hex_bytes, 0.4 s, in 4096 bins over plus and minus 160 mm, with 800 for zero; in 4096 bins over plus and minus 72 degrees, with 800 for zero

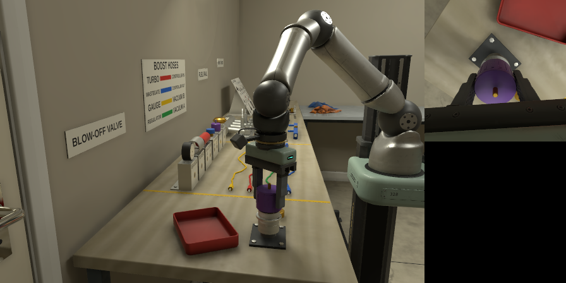R 123 301 716, 0 100 0, -61 0 79, 57. Base. Camera 400, 0 23 97, 100 1 0

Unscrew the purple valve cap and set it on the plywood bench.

7BF8E26138027FF80E94E800800800
